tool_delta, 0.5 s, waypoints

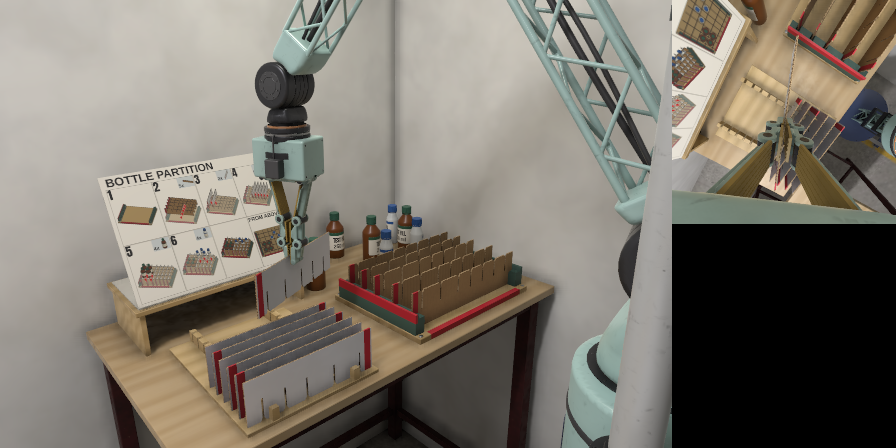R -103 394 1023, -1 100 0, 88 1 -47, 1. Camera 620, -1 31 95, 100 4 0

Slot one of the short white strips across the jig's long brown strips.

R611564483498501432499
